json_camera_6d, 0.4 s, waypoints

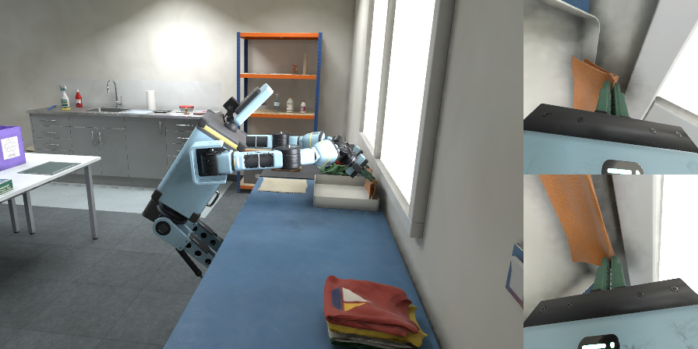R 534 20 1887, 77 64 5, 62 -72 -30, 4. L 566 -37 2104, 77 64 6, 62 -72 -30, 4. Base. Camera 662, 2 -96 -27
{"right": {"position": [0.534, 0.020, 1.887], "rotation": [0.153, -0.263, 0.953, 0.623, -0.722, -0.300], "gripper": 0.004}, "left": {"position": [0.566, -0.037, 2.104], "rotation": [0.147, -0.267, 0.952, 0.621, -0.725, -0.299], "gripper": 0.004}, "base": [0.000, 0.000, 0.000]}

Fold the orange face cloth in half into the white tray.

{"right": {"position": [0.534, 0.021, 1.884], "rotation": [0.160, -0.260, 0.952, 0.621, -0.723, -0.302], "gripper": 0.000}, "left": {"position": [0.565, -0.038, 2.105], "rotation": [0.145, -0.273, 0.951, 0.621, -0.723, -0.302], "gripper": 0.000}, "base": [0.000, 0.000, 0.000]}
